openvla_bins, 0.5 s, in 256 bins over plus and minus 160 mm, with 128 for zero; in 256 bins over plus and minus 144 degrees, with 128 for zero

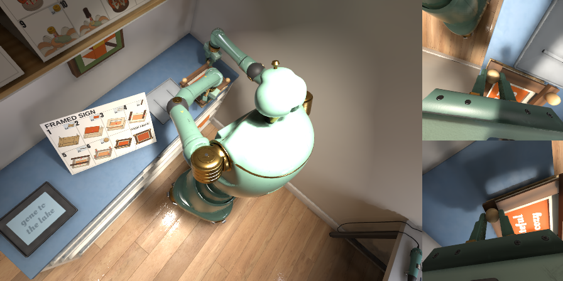R -15 -478 1458, -24 36 90, 61 78 -14, 27. L -36 -236 1358, -24 35 91, -82 -57 0, 26. Base. Camera 1986, 24 -35 -90

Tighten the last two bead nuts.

128 128 128 129 126 123 107 128 128 128 129 126 123 107 128 128 128
